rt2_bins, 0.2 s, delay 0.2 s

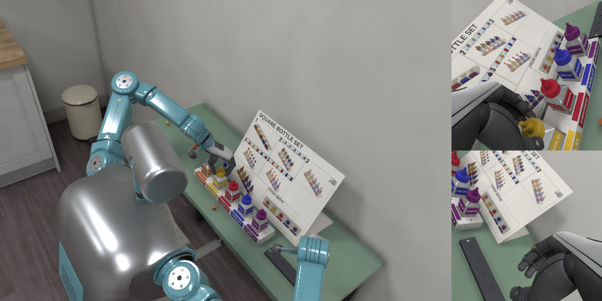R 439 -341 153, 0 0 -100, 92 39 0, 25, tips 15 27 124, 24 67 125, 6 66 125. L 477 128 105, 0 1 -100, -85 53 1, 25, tips 16 -26 124, 24 -67 126, 6 -66 125. Base. Camera -148 -657 1092, 47 58 -66, 81 -59 6

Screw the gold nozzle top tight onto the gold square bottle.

0 128 128 128 128 128 128 188 128 128 128 128 128 128 128 128 128 128 127 128 128 128 60 229 128 127 127 128 128 128 128 129 128 128 128 128
